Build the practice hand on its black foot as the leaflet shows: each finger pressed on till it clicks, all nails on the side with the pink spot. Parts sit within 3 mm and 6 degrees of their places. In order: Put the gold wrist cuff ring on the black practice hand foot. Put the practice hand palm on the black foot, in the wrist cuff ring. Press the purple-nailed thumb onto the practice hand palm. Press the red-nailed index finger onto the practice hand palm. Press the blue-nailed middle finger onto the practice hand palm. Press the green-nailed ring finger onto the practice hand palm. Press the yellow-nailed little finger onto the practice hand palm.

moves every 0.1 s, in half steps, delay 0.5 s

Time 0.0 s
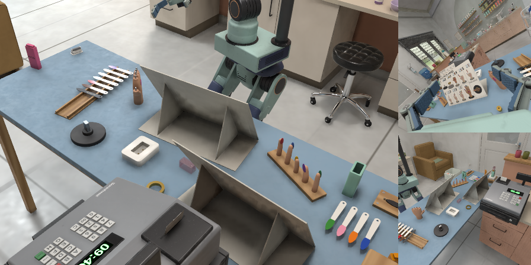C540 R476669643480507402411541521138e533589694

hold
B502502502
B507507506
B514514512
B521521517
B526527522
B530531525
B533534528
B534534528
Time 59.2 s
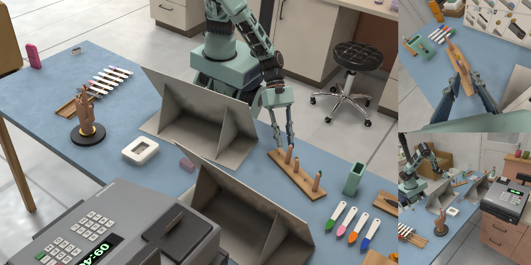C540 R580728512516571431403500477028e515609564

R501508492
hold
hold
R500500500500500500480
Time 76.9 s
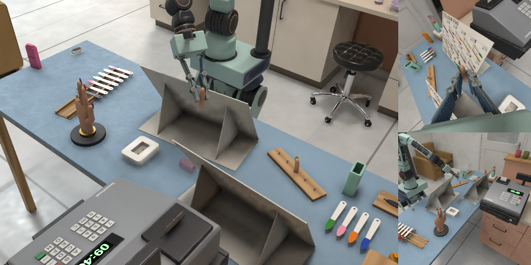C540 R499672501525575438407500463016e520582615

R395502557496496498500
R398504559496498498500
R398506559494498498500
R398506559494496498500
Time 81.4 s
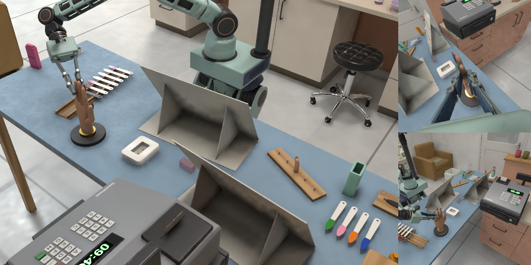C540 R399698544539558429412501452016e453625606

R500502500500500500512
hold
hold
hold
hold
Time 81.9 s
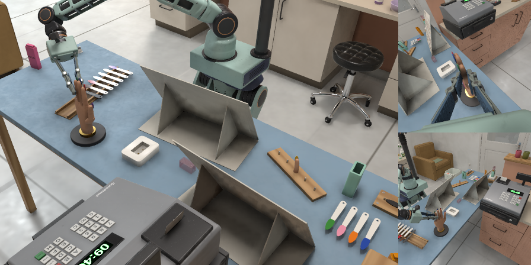C540 R399698544539558429412501452016e453625606

R493482516
R486458529
R490426531500502502500
R507410514502502502500
R541414483504502502500
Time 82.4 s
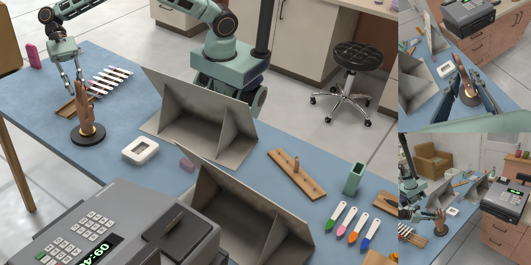C540 R399698544539558429412501452028e453625606

R567438452506502504500
R584460431506500504500
R589480424506498502503
R589496422506496502500
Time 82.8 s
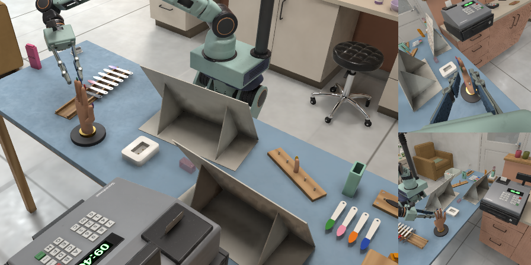C540 R398684549538559429412500453028e456620609

R591500420506494504496
R594504426506494504500
R596506432506492504500
R600510434508488503500
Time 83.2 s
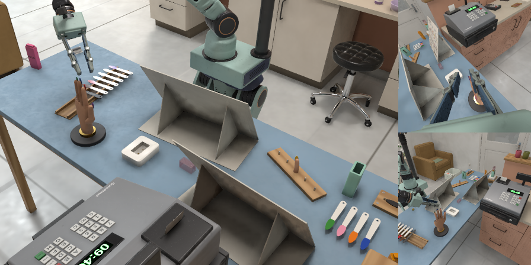C540 R412675538536563431411500454028e468607605

R600512440508486503500
R605514443508484505500
R607512447508482507500
R609516451508480507500
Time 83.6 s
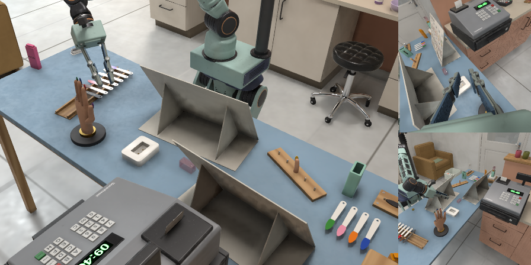C540 R435675519537567436414500450026e484598599

R609518457508478505500
R610518461508474507500
R612520463509472509500
R612520465507472510500
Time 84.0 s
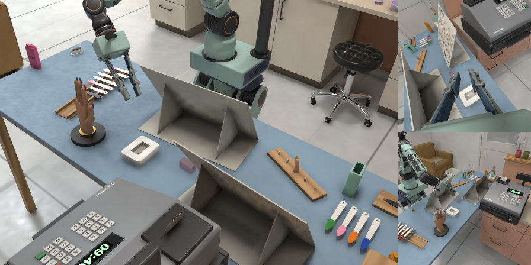C540 R458678506542573446420500439026e493595595

R612522469507472510500
R615524473507470510500
R615524475507470510500
R615524479505470510500
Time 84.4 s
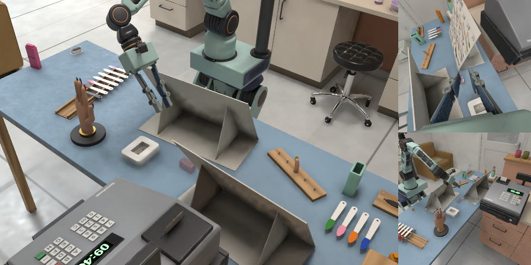C540 R482682497546579459433500425026e500594590

R613524481505470510500
R617526483505470510500
R615530483503470512500
R613532487501470512500
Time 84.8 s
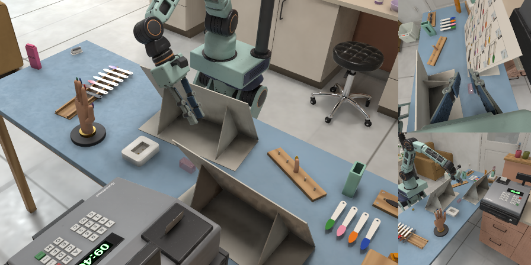C540 R507688491548584474452500412026e507595584

R613532487501472510500
R612538491501474510500
R612542495501474508500
R608550501500480506500
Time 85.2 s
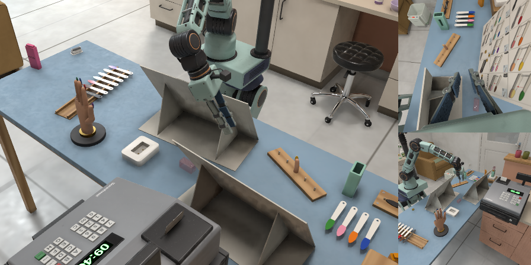C540 R529693487546588486471501404026e513598578

R603558506500488504500
R589568516498494502500
R574576525
R548568527
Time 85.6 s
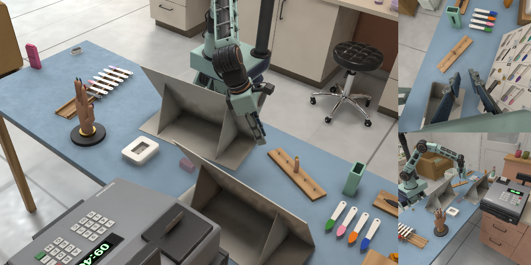C540 R557702484539592498495500400026e525604567

R523550523500502500500
R507526516
hold
hold
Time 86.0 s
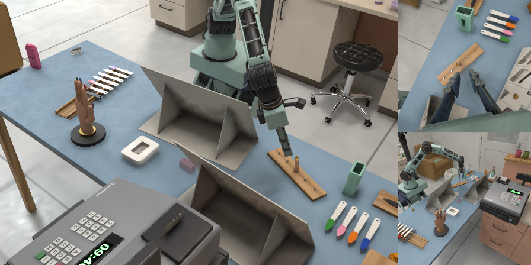C540 R577717487537593501501500400026e534609563

hold
R510520503500510500500
R518538505500520500500
R520550505
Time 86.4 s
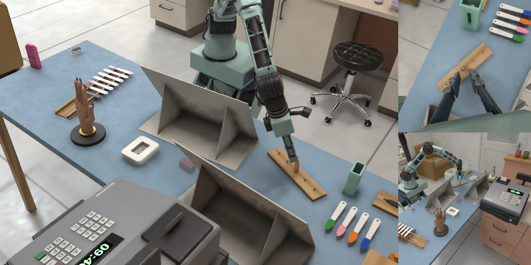C540 R580724491537593500501500400026e535610562

R516550501500506500500
R512542499
R510526499
R504510500
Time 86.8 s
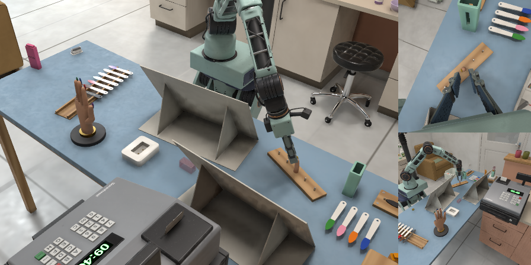C540 R582728491537593498493500400026e537611562

hold
R500500500
R500500500500500500480
hold
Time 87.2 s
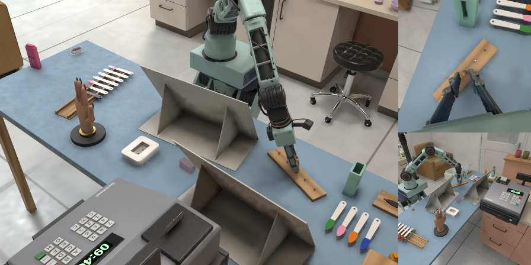C540 R585736492537593497491500400026e538615558

hold
hold
hold
hold
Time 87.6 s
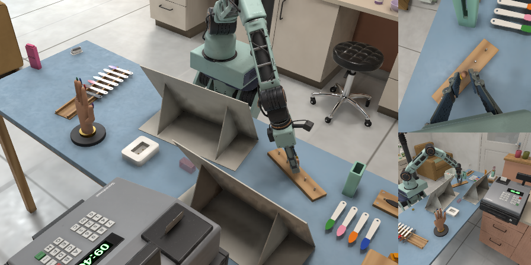C540 R585737492537593497491500400024e538615558

R500480500
R500456502
R494430506
R489412511
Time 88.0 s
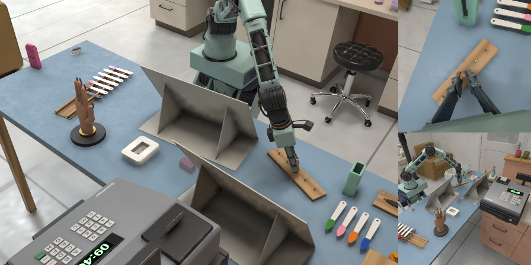C540 R585737492537593497491500400014e538615558

R479396515502504494500
R471388520501508488500
R461386524499512484500
R454390529499514482500
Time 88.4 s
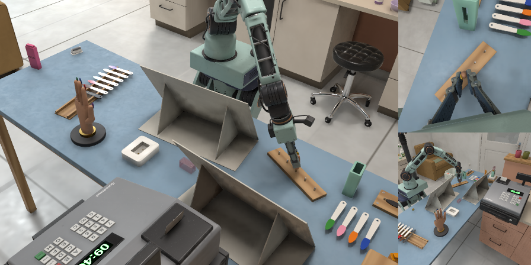C540 R584728492537593496490500400014e538610562

R442396532497516480500
R432404534497516480500
R424414537497518482500
R416422537497518484500
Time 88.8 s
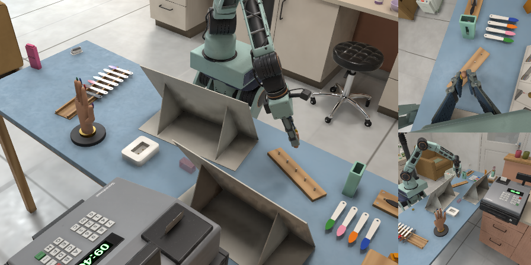C540 R578705496543590493484500401014e532598576

R408432540497520486500
R400442542497520488500
R396452543497520490500
R392460541498522494500
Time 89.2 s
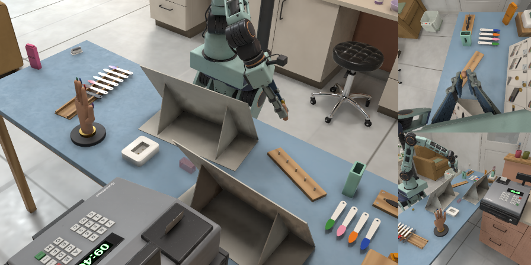C540 R564683504554583483471499404014e524587595

R390468541500522498500
R386476541502522502500
R384484539504522504500
R382492540506522506500
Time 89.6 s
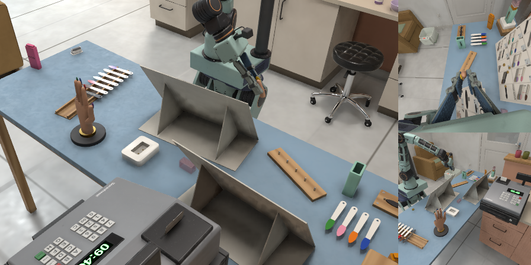C540 R543670513558576471456499410014e523583612

R382496538506522508500
R382502538509520509500
R380506538511520511500
R380512538511520511500
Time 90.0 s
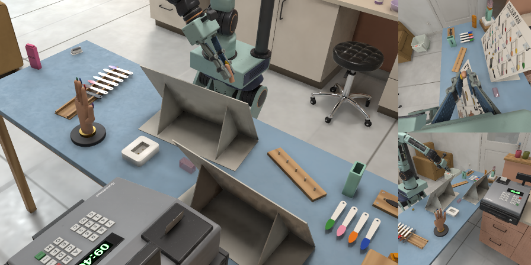C540 R519664522552576462441500419014e524581621

R380516536511520511500
R378516536513520511500
R382520536513518511500
R384522535513516509500
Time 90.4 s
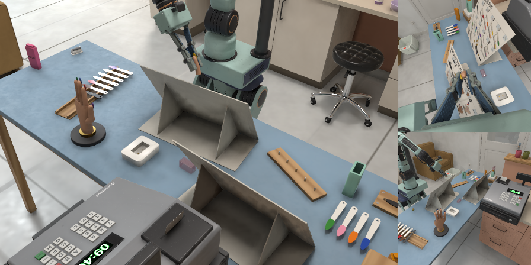C540 R494663531541581459429500429014e522581622

R382526534511516509500
R384528533511516509500
R386528531510514507500
R384530531508510507500
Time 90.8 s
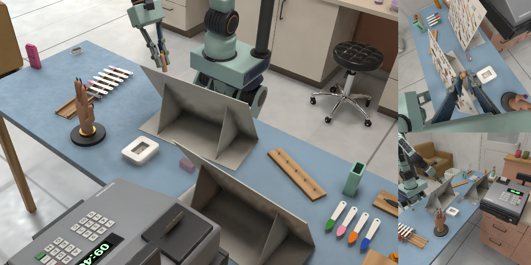C540 R471666538531586460421500439014e518582619

R385532527
R385534525
R385538519500502502500e415552461
R387542513
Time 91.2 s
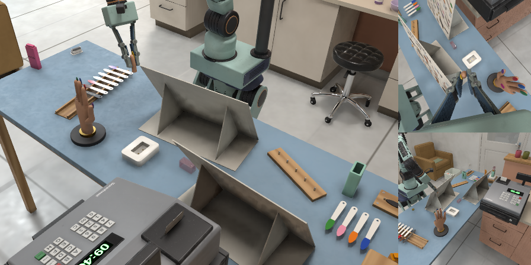C540 R443672547521592466414501449014e505586609

R392548503
R399554492
R428550478
R458540471
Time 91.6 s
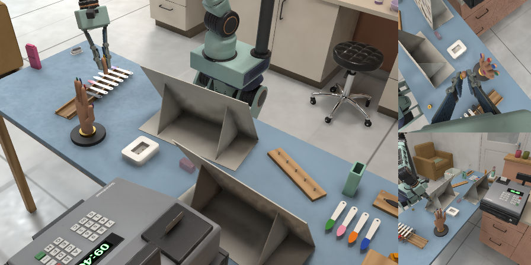C540 R417680553519593467413500451014e487596600

R483522479
hold
hold
hold
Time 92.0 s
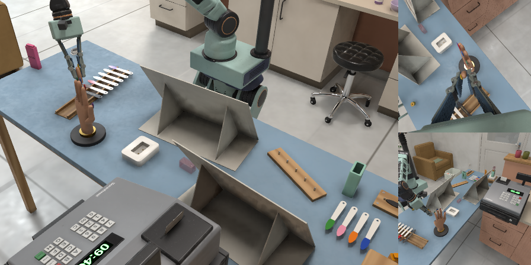C540 R397691552519593468413501451014e468612595

R506508494500502500500
R511514489500504498500
R509516491
R504516498
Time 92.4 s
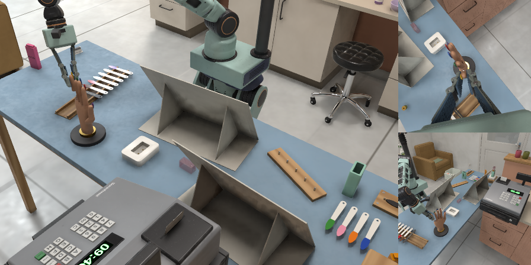C540 R394694549518593467413499451014e467614594

R500518500
R500516500
R500510500
hold
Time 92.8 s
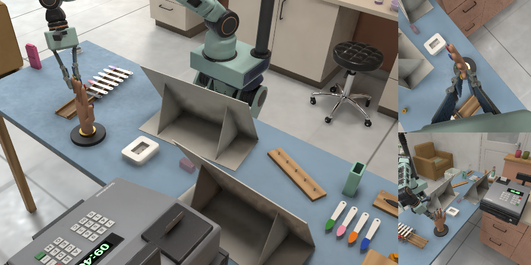C540 R396696548518593467412500453014e467614593

hold
R500506500
R500512500
R500516500
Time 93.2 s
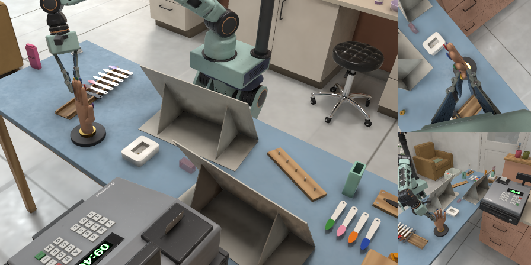C540 R396699548518593467412500453014e467614593

R500512500
R500512500
hold
hold
R500504500
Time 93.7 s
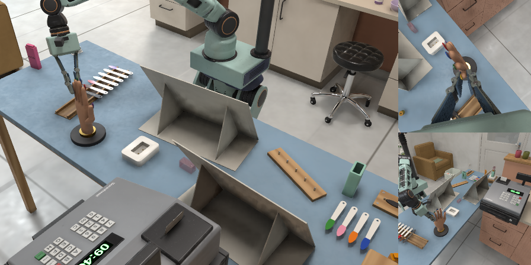C540 R396701548518593467412500453014e467615593

R500498500
R500496500
R500494500
R500494500
hold
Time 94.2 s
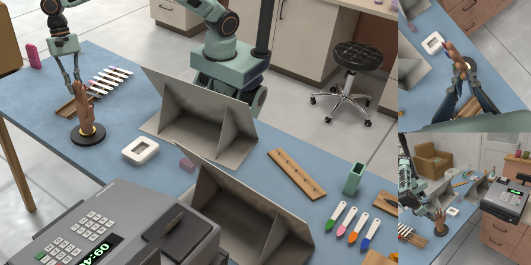C540 R396701548518592466412500453014e467615593

hold
R500498500
R500502500500500500515
R500502500500500500512
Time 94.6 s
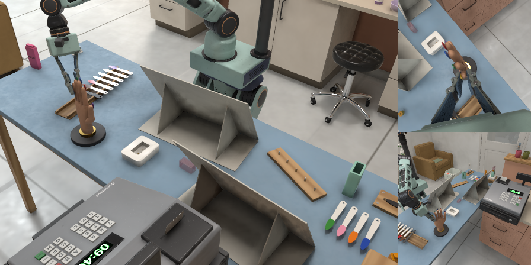C540 R396701548518593467412500453014e467615593

hold
hold
hold
hold
R497478508
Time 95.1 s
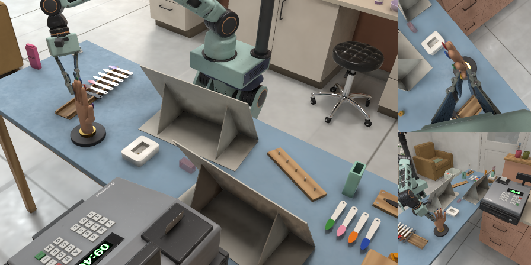C540 R396701548518593467412500453016e467615592

R493454514498502500500
R493442520492510497500
R496448526483520491500
R500462530473530488500
R502474532463538488540
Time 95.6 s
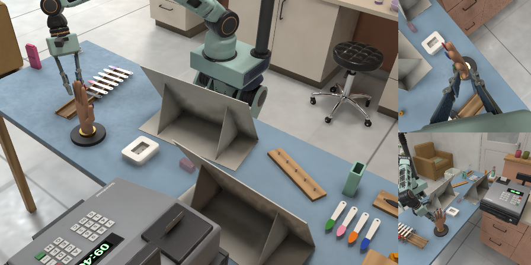C540 R396699548518593467412500453026e467614593

R504488536459544491540
R507500540459546493540
R513512539464544496500
R515520541468544498500
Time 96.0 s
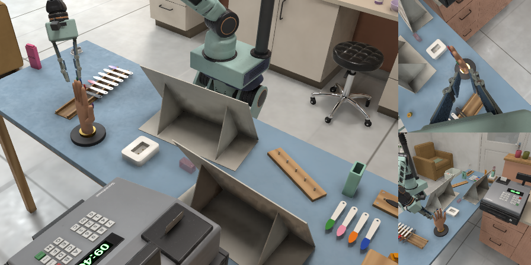C540 R395688553517587453406500466026e469609601

R514524537474536500500
R514524529484526501500
R509516515494514500500
R504506504
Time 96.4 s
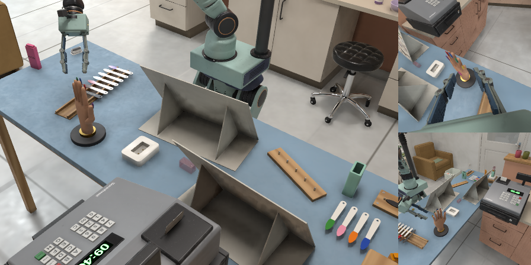C540 R397688561500568427400499500067e476599613

hold
hold
hold
hold
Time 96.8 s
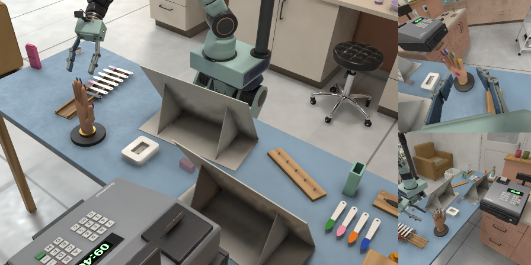C540 R400692567483557420402500521069e480595618

hold
hold
hold
hold
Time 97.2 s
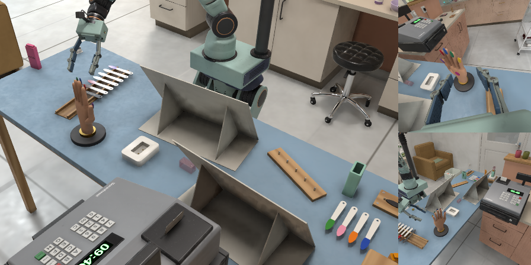C540 R400692567483558420402500521069e480596618

hold
hold
hold
hold
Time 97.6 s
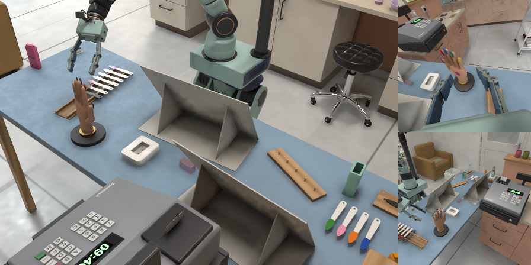C540 R400692567483558420402500521069e480596618

hold
hold
hold
hold
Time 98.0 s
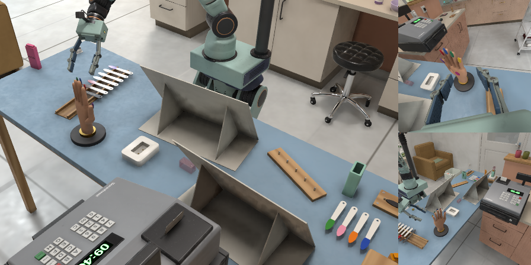C540 R400692567483558420402500521069e480596618

done
